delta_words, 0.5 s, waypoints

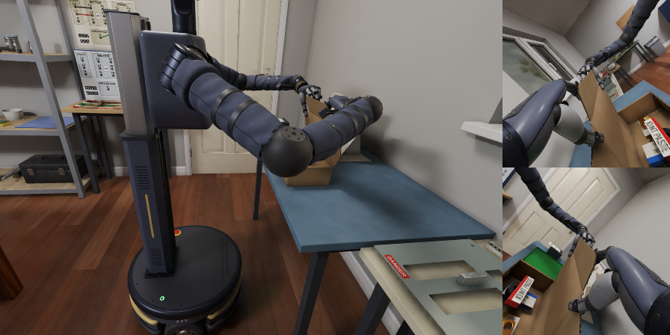R 288 193 808, 4 75 66, -11 -65 75, 78, tips 18 -1 124, 23 93 125, 7 92 125, -10 40 66, -21 39 60. L 265 193 992, 21 75 -63, -8 65 75, 78, tips 19 0 124, 23 -93 125, 6 -93 125, -10 -41 66, -21 -39 60. Base. Camera 1182, 3 44 90, 100 -6 0

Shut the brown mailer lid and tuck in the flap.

R left 33 down 12 near 1 tipnear 9 ccw 15 tipright 13 close 3t493503500i502502501m500500500r500500500l500500500 L left 31 down 12 near 7 tipaway 12 cw 15 tipright 10 close 2t492498499i502501500m500500500r500500500l500500500 B500500500
